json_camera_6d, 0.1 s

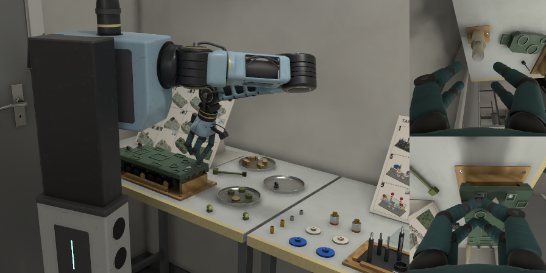R -25 55 1658, -23 85 48, -64 23 -73, 0, tips 18 -6 130, 19 10 130, -19 6 130, -19 -6 130. L -386 -98 2001, -19 97 13, 68 22 -69, 48, tips 19 32 131, 19 -32 131, -19 -32 131, -19 31 131. Base. Camera 1449, 0 -95 -30
{"right": {"position": [-0.025, 0.055, 1.658], "rotation": [0.731, 0.472, -0.493, -0.644, 0.235, -0.729], "gripper": 0.000, "thumb": [0.018, -0.006, 0.130], "index": [0.019, 0.010, 0.130], "middle": [-0.019, 0.006, 0.130], "ring": [-0.019, -0.006, 0.130]}, "left": {"position": [-0.386, -0.098, 2.001], "rotation": [0.705, 0.044, 0.708, 0.684, 0.223, -0.695], "gripper": 0.048, "thumb": [0.019, 0.032, 0.131], "index": [0.019, -0.032, 0.131], "middle": [-0.019, -0.032, 0.131], "ring": [-0.019, 0.031, 0.131]}, "base": [0.000, 0.000, 0.000]}

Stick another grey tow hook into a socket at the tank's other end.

{"right": {"position": [-0.036, 0.055, 1.658], "rotation": [0.719, 0.481, -0.502, -0.656, 0.227, -0.720], "gripper": 0.000, "thumb": [0.018, 0.003, 0.126], "index": [0.019, -0.004, 0.124], "middle": [-0.019, -0.009, 0.123], "ring": [-0.019, 0.009, 0.123]}, "left": {"position": [-0.386, -0.098, 2.001], "rotation": [0.705, 0.044, 0.708, 0.684, 0.223, -0.695], "gripper": 0.048, "thumb": [0.019, 0.032, 0.131], "index": [0.019, -0.032, 0.132], "middle": [-0.019, -0.032, 0.131], "ring": [-0.019, 0.031, 0.131]}, "base": [0.000, 0.000, 0.000]}
